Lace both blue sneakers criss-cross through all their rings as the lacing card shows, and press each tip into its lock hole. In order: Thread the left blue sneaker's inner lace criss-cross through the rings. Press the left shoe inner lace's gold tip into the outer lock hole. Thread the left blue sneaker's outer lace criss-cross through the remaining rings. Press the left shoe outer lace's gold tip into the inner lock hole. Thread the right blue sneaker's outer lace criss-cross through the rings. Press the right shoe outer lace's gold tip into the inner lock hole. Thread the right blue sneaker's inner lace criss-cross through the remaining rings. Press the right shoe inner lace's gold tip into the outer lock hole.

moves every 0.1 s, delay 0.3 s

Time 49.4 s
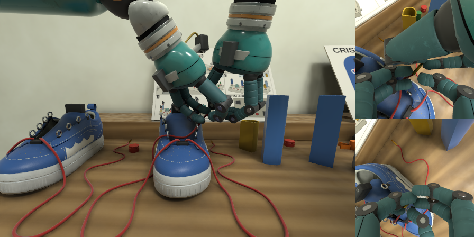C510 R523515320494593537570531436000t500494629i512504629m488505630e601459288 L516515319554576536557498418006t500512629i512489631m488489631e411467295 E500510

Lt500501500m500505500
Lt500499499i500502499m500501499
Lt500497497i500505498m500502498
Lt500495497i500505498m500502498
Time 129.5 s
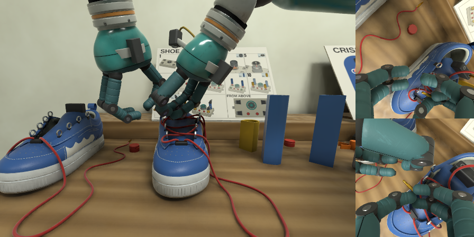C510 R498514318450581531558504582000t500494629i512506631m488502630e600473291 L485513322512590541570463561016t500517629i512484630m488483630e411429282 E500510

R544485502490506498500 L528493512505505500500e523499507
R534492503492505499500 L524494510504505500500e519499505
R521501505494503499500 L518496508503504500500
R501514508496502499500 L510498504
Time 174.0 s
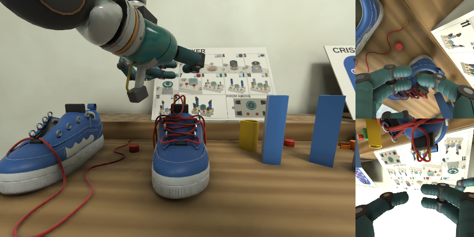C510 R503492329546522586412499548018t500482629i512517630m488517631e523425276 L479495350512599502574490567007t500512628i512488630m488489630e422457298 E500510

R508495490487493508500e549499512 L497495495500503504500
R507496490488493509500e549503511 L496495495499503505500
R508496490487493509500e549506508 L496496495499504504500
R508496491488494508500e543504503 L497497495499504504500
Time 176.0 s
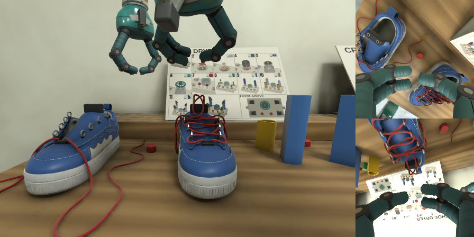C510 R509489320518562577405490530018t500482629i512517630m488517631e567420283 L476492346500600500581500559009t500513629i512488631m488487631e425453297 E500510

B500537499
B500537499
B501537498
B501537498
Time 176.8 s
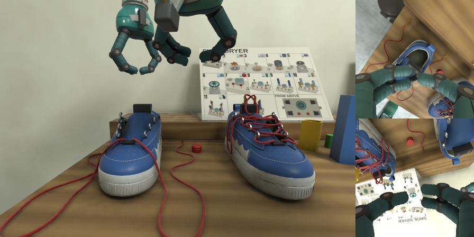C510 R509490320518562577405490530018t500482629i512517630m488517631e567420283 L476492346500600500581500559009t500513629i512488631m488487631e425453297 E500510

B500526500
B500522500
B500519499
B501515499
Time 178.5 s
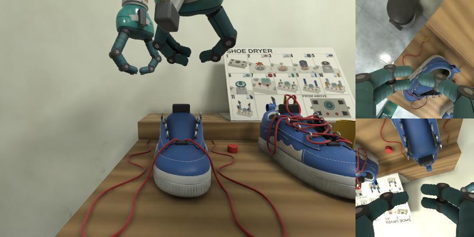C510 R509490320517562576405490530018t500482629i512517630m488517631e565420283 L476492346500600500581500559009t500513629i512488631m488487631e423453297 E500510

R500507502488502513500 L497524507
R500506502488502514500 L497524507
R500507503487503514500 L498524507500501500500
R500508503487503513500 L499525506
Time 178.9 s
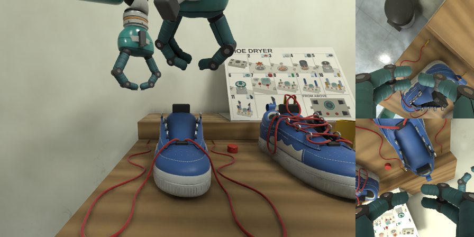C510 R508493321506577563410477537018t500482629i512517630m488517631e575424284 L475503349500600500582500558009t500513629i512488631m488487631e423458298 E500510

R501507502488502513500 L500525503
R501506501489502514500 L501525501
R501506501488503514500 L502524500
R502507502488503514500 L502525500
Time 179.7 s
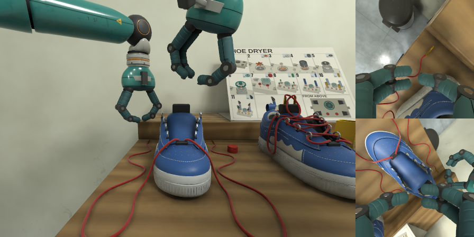C510 R508499322474591532428460556018t500482629i512517630m488517631e595437285 L475524352499600500582500557009t500513629i512488631m488487631e423469299 E500510

R499500500
L500500500
hold
hold
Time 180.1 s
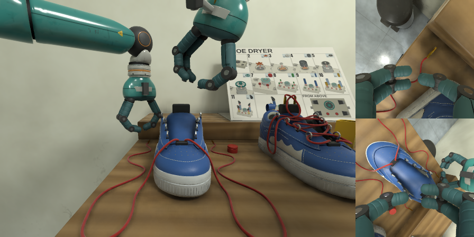C510 R508501322466591525432458561018t500482629i512517630m488517631e599441284 L475530352500600500582500557009t500513629i512488631m488487631e423473299 E500510

R500500500494517504500 L506504512500504499500t500499499i500501499m500501499
R500500500487533509500 L511509522500508499500t500497499i500503499m500503499
R501500500485539511500e499495498 L510516519500507500500t500499500i500501500m500501500
R501500500485540511500 L505521510t500498499i500502499m500502499
R499499499485540511500 L501521504t500501501i500499501m500500501
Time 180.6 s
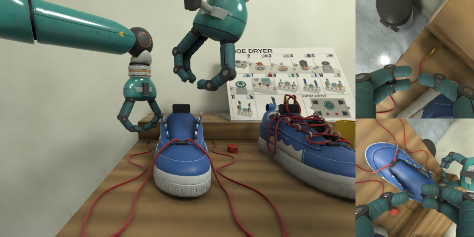C510 R508501322466591525440459568018t500482629i512517630m488517631e599441284 L476530354500600500583500555009t500513629i512488630m488487631e425473300 E500510

R499500500484540511500e499495498 L500517501
R500500500485540511500 L500512500t500501501i500499501
R500500500486537510500 L500509500
R500500500491523506500 L500505500
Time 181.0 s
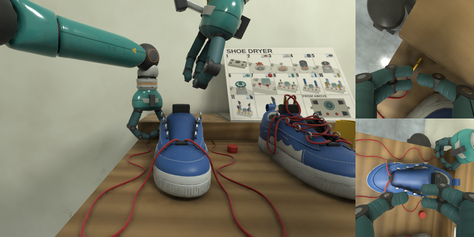C510 R508501322466591525497473596018t500482629i512517630m488517631e599439283 L479538360500600500587500550005t500512629i512490630m488489630e433477301 E500510

R500500501497508502500
Lm500499501
hold
Lt500496500i500504500
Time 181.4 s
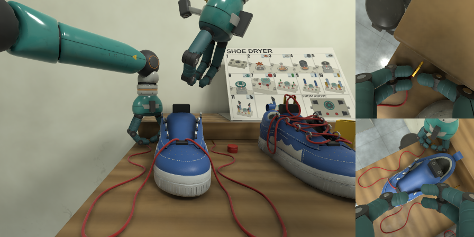C510 R508501322466591524546494589018t500482629i512517630m488517631e598438283 L479541360500600500587500550006t500512629i512489631m488489630e433479301 E500510

Lt500495500i500505500
Lt500495500i500505500m500499502
Lt500496500i500505500
R500500500499503501500 Lt500496500i500505500
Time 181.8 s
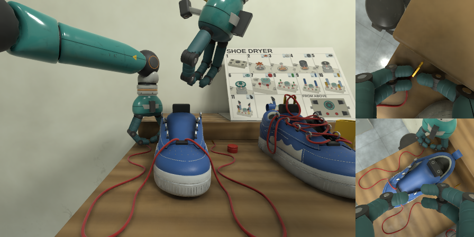C510 R508501322466591524547494588018t500482629i512517630m488517631e598438283 L479541360500600500587500550004t500511630i512490631m488489629e433479301 E500510

R500501500494517505500 L500500500t500500499i500501499m500500501
R500501501488531508500e499494498 L500496500t500498498i500503498m500502500
R500500501485538510500 L500492500t500497498i500503498m500503500
R500499500485539511500 L500490500t500497498
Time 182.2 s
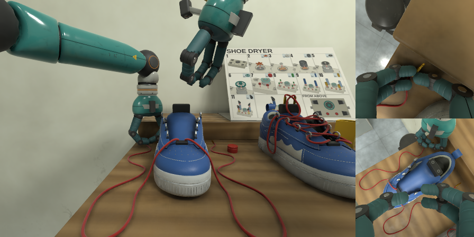C510 R508501322466591525552496585018t500482629i512517630m488517631e598438283 L479541360500600500587500550000t500506630i512494632m488489629e433479301 E500510

R500500499485539511500 L500491500
R500500500486537510500e498494498 L501491500500501500500
R500500500491524506500
L500498500
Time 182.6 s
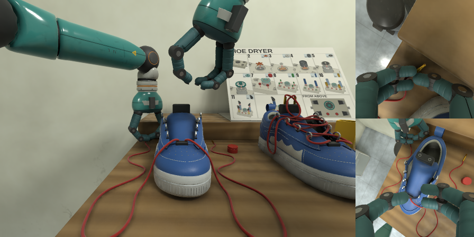C510 R508501322466591524588522543018t500482629i512517630m488517631e598436282 L479538360500600500586500550000t500506629i512495631m488491629e433478301 E500510

hold
L500500500
hold
hold
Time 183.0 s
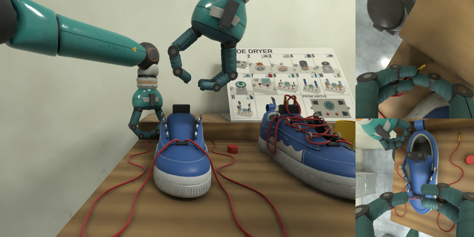C510 R508501322466591524594531513018t500482629i512517630m488517631e597434281 L479536360500600500587500549000t500506629i512495631m488492629e433477301 E500510

L499501500
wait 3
R500500500497507501500 L500489496
R500500500495515503500 L500477493
R499500500494518503500 L499473490501503500500
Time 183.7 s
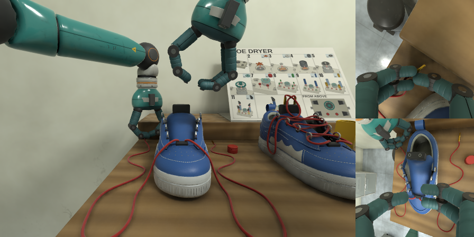C510 R508501322466591525594531514018t500482629i512517630m488517631e597434281 L479537360500600500587500549000t500506629i512495631m488492629e432477301 E500510

R500500500494517503500 L498476487502508501500
R500500500494517503500 L498478484503513501500
R500500500494517503500e495494499 L498480483504516500500
R500500500494516502500 L497480481504517501500
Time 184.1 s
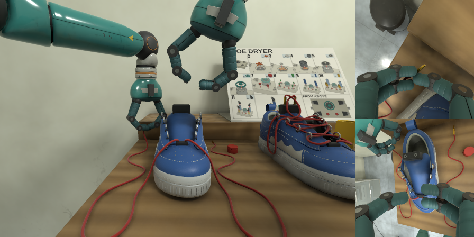C510 R508501322468591525594534495018t500482629i512517630m488517631e596434282 L478529357500600501588499548000t500506629i512495631m488492629e429473301 E500510

R499500499494516502500 L497481481504518501500
R500502498495515502500 L498484481505518501500
R500504497496513502500 L500488482504518501500
R499505494496511502500 L502493482504518501500
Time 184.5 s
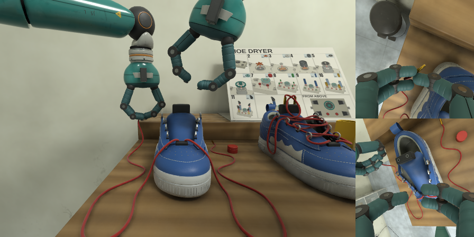C510 R508501322470592524588537469018t500482629i512517630m488517631e595432281 L477520349499600507596499527000t500506629i512495631m488492629e420468299 E500510

R499507491497509502500 L504498483504518501500
R499508490498508501500 L505501483504518501500
R499509489498507501500 L507502483504518501500
R498510489497506501500 L507503483505518500500
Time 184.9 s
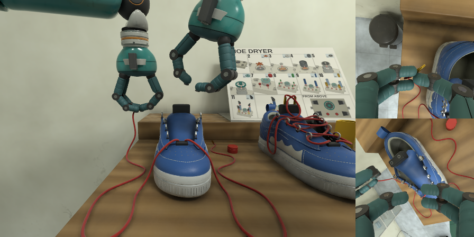C510 R508502320472593524578536449018t500482629i512517630m488517631e593431282 L477514341501599515600500500000t500506629i512495631m488492629e413465296 E500510

R498510489497506501500 L507504483504517500500
R499510488498506501500e496496499 L506504483504517501500
R499509488498506501500 L507503483505518501500
R499509489498506501500 L507503483505518501500e495497497
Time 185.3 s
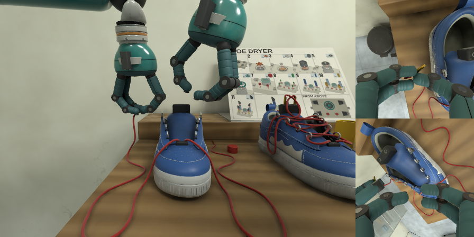C510 R508506315473593524571536440018t500482629i512517630m488517631e593431282 L480515334504598521596502473000t500506629i512495631m488492629e409465294 E500510

R498509489498506501500 L506503484504518501500
R499510489497506501500 L506503484504518501500
R499510489497507501500 L507503483505518500500
R499509489498507501500 L507503483505517500500
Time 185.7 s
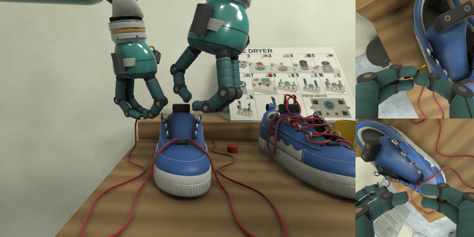C510 R507510310474594523565535432018t500482629i512517630m488517631e591429282 L483517327509596527586507449000t500506629i512495631m488492629e406465293 E500510

R498510489498506501500 L506504484504517501500
R497511492498504501500 L505506488503514501500
R497512496498503500500 L504509494503510500500
R496514501499502500500 L502512500501505500500
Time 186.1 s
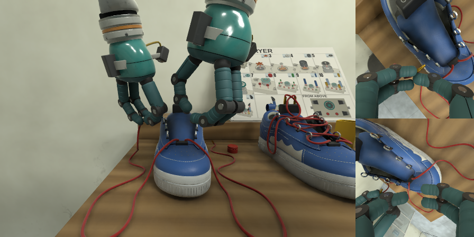C510 R507514306475594523557533425018t500482629i512517630m488517631e590429283 L486518320515594531569512429000t500506629i512495631m488492629e404465292 E500510

R495515504 L500514503500502500500
R497509504 L500509503
hold
hold
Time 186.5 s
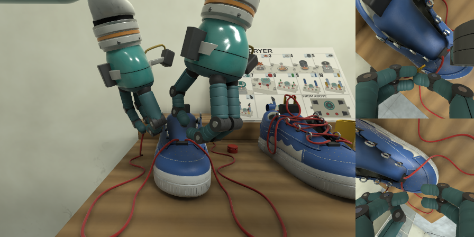C510 R505520304475594522553532421018t500482629i512517630m488517631e587431285 L488522317519593532557516419000t500506629i512495631m488492629e403468291 E500510

R500500500
hold
L501501500498497497500
L501502500495493493500
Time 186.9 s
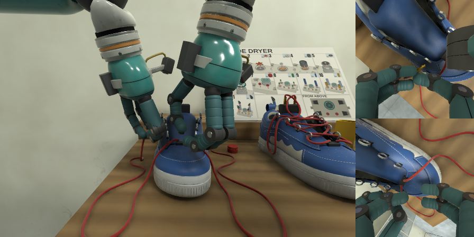C510 R504522305475594522553532421018t500482629i512517630m488517631e585433287 L488524317519593532556516419000t500506629i512495631m488492629e403469291 E500510

L501502499494492492500
L502502499494492492500
L502503499494492491500
R500500500501500499500 L502503500495493492500
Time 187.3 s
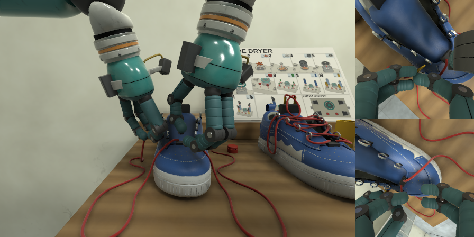C510 R504522305475594522553532421018t500482629i512517630m488517631e585433287 L488524317524593529562508422000t500506629i512495631m488492629e401470291 E500510

R498500502504497496500 L501502499497496495500
R497500503507494492500
R497500504509493490500e477489501
R498500504509493490500e476488500
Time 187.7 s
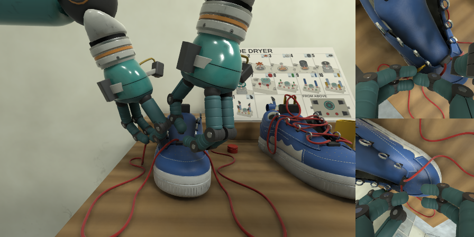C510 R504522305476594523554532422018t500482629i512517630m488517631e585433287 L489526317531592524570495429000t500506629i512495631m488492629e398473289 E500510

R498500504509493490500
R497501504509493490500
R497502503509493490500
R498500505509494491500t500505500i500496500m500496500
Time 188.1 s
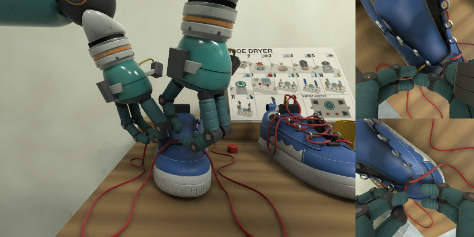C510 R503522307487593533566533433018t500482629i512517630m488517631e576429287 L489526317532592524570494429000t500506629i512495631m488492629e398474288 E500510

R501496510505496494500t500506500i500495500m500495500 L503498500
R503492515i500495500m500495500 L507497500
R505490518t500500499i500499500m500499500 L509498500
R504491517t500502499i500498499m500498499 L508498500500500499500
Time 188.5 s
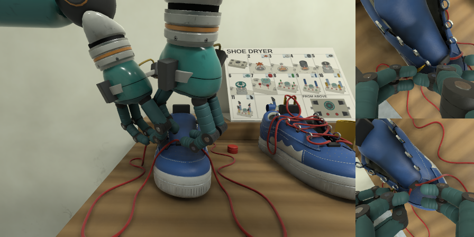C510 R503522309496590544577531444014t500484629i512515631m488515631e567426287 L489526317532592524570494429000t500506629i512495631m488492629e398474288 E500510

R499497511501501499500t500499500i500499500m500499500 L504498500500501494500
R494503505501501498500t500501500i500498499m500498499 L502499500500502489500
R492506502500501497500t500500501i500499501m500499501e483500502 L500500500500503487500
R493506501500501497500t500501500i500499500m500499500 L501499500500503487500
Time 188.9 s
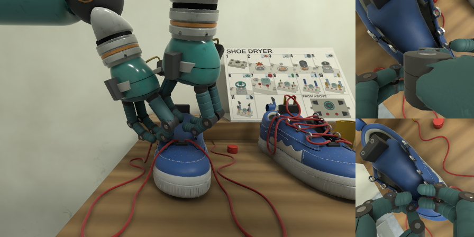C510 R504519316496590544577530444007t500488628i512512630m488512630e569426287 L493525316534591524570493429000t500506629i512495631m488492629e400474290 E500510

R493505502501501497500t500499501i500501501m500500501 L501499500501503486500
R494505501501501497500t500500501i500500501 L501499500501503487500
R494505501i500500501 L500499500500502492500e490502492
R495505501t500501500i500499500
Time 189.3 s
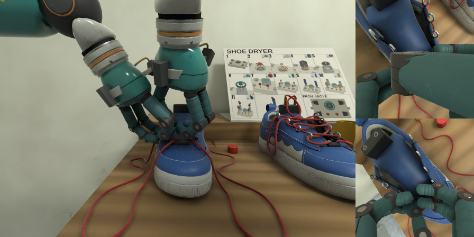C510 R501521317501590545577528443006t500488629i512511630m488511631e564426288 L494524316551583522564480426000t500506629i512495631m488492629e393478285 E500510

R498503501
Ri500500499m500499499
hold
Rt500499500
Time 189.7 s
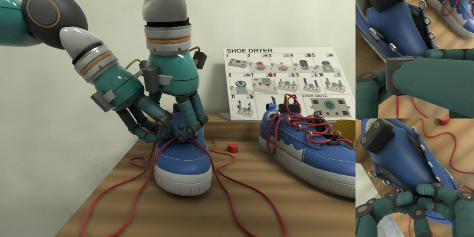C510 R499522318503589545578526443005t500489629i512511631m488511631e559428289 L494524316559578521561474425000t500506629i512494631m488492629e388479281 E500510

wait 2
R500501502t500499501m500499500
Rt500503501i500496500m500496500
R500500502t500504500i500495500m500495500
Rt500504500
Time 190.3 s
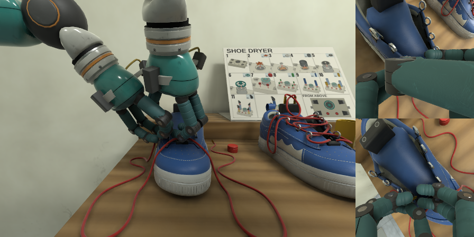C510 R499522318503589545578526443005t500488629i512511630m488511630e559428289 L494524317559578521560474425000t500506629i512494631m488492629e388479281 E500510

Rt500504500i500495500m500495500
Rt500503501i500495500m500495500
Rt500503501i500495500m500499500
Rt500500499i500499499m500499499
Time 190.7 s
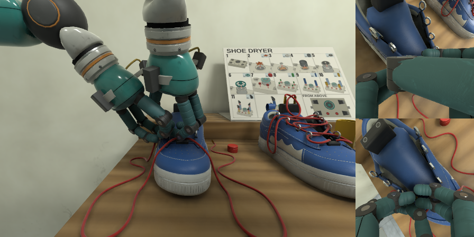C510 R499522318503589545578526443000t500493629i512506630m488508631e559428289 L494524317559578521560474425000t500506629i512494631m488492629e388479281 E500510

Rt500502498i500498498m500496498
Rt500503498i500497498
hold
Lt500498498i500504498
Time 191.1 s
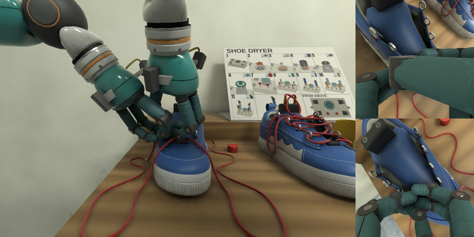C510 R499522318503589545578526443000t500494629i512504631m488507631e559428289 L494524317559578521560474425000t500506629i512494631m488492629e388479281 E500510

Lt500500499i500502498
Lt500503500i500499499m500499501
Lt500505500i500496499m500498501
Lt500505500i500496500
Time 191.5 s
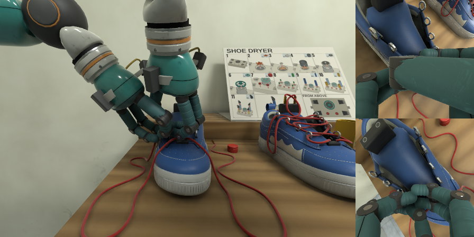C510 R499522318503589545578526443000t500495629i512503631m488507631e559428289 L494524317559578521560474425000t500506629i512494631m488492629e388479281 E500510

Rm500496498 Lt500505501
Rt500502499i500498499m500497499 L499500500t500504501
Ri500499499 L497497498m500499500
R500500500500500499500 L494494497502499499500t500507501i500496500m500496500
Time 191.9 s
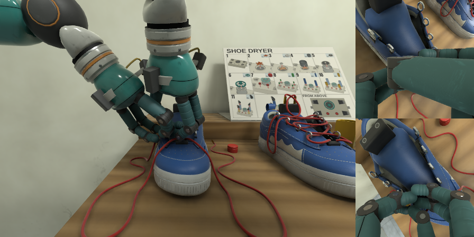C510 R499522318503589545578526443000t500495630i512503631m488506631e559428289 L494524316559578521560474424002t500510629i512490631m488490630e388479281 E500510

R500500500502499496500 L492497497507498496500t500504500
R500500500503498493500 L492502498511496494500t500502500i500497500
R500501500504498492500 L492504499514495492500t500499500
R501501500504498492500 L493505499516495491500t500499500
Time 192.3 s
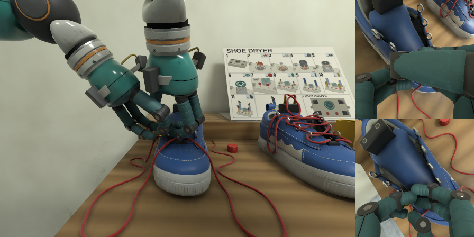C510 R499522318504589545578525443000t500494630i512503631m488506631e559428289 L492522316560576524561476424010t500515630i512488631m488488630e387478280 E500510

R501500500504497492500 L493506498516496491500
R501500500504497491500 L493505498515496491500
R501501500505498491500 L493505499515495491500
R500501500504498492500e481498495 L494504500515495491500e493542471
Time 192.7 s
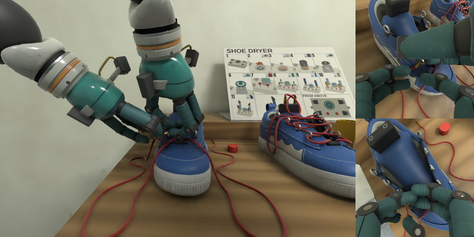C510 R500522318513585551583519447000t500495630i512503631m488505631e553427288 L489523315566561543563485424012t500515630i512486631m488486630e380483272 E500510

R501500500502499495500 L496503500510497495500e496531479
hold
R501501500
hold
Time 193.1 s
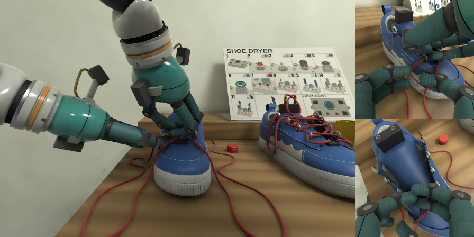C510 R500522319521580556586512451000t500495630i512503631m488505631e545427287 L487525315570542558566492426012t500515630i512486631m488486630e375497261 E500510

Rt500502498i500498499
R503499500t500503498i500497499m500497498e505501502
R507497500e511502503
R509496500e513503504
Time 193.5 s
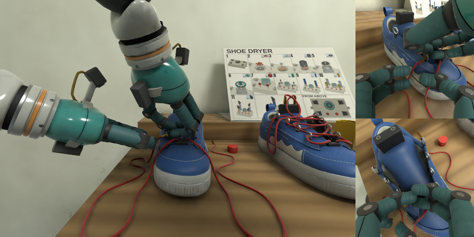C510 R500523319521580556586511451000t500495630i512503631m488505631e544426286 L486525315570541559567493426012t500515630i512486631m488486630e375500259 E500510

R508496500e513503504
R505495499
R504496498
R501496498
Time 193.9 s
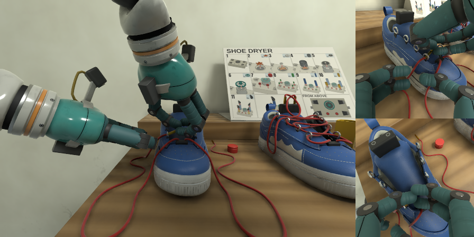C510 R503521318521580556586512451000t500494630i512503631m488505631e548427287 L487525315570541559567493426012t500515630i512486631m488486630e375500259 E500510

hold
hold
hold
R501500500
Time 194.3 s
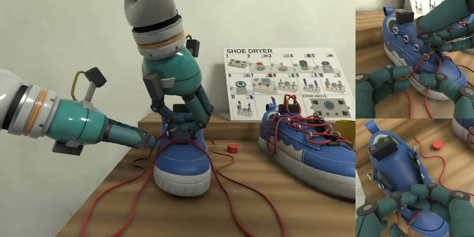C510 R504520318521580556586512451000t500494630i512503631m488505631e551426287 L486525315570541559567493426012t500515630i512486631m488486630e375500259 E500510

R503500499
R505500499
R506500500
R506500500
R506500500 L500499500
R505498499497501504500 L503495500499500504500e504497508
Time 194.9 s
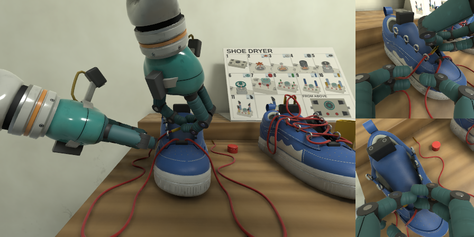C510 R505520317521580556586512451000t500494630i512503631m488505631e551426287 L487525315570541559567493426012t500515630i512486631m488486630e375500259 E500510

R504496499494501508500 L507490501497501509500e509492519
R504495498492502510500 L510487500496502512500
R503495498490503512500 L511486500496502514500
R502494498489503513500 L510485500495502515500
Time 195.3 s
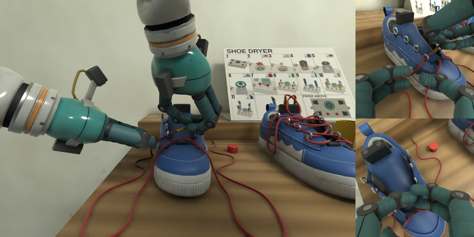C510 R508519317520581555586513450000t500494630i512503631m488505631e556426287 L487524315569543559567494426012t500515630i512486631m488486630e375500260 E500510

R503494498490502511500 L509486500495502514500
R502496499494501507500 L506490500497502509500
L502497500
hold
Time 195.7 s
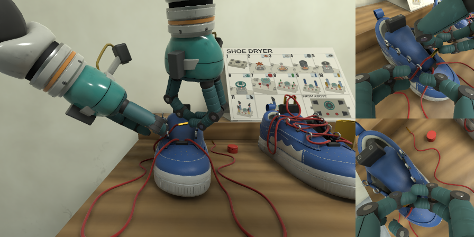C510 R509517316507590542581520445000t500494630i512503631m488505631e569427287 L491519315560559554565503424012t500515630i512486631m488486630e382492273 E500510

hold
hold
L510498498495501498500
L518497496490502496500t500498499i500502499m500502499
